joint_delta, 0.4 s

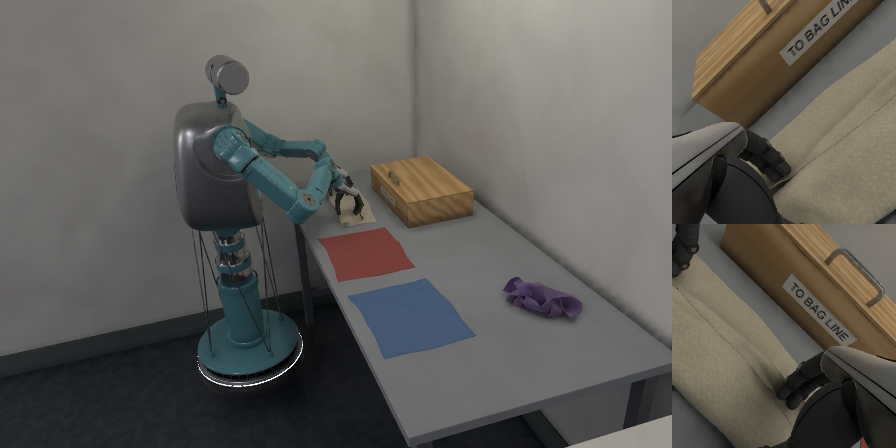R joints 46 25 -61 105 22 -87 60, 475 -93 28, -14 0 -99, 99 1 -14, 52, tips 15 13 125, 21 80 125, 4 80 125. L joints 47 28 -59 101 23 -83 58, 499 120 21, -13 -1 -99, -99 -1 13, 57, tips 14 -12 125, 20 -82 126, 4 -85 125. Torso joints 311. Base. Camera -16 -2028 963, 20 87 -44, 96 -26 -8

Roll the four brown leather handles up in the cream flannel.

R500500500500500500500501t500500499i500500501m500500500 L498500498498495504501519t501510499i500491499m500492500 B500500500
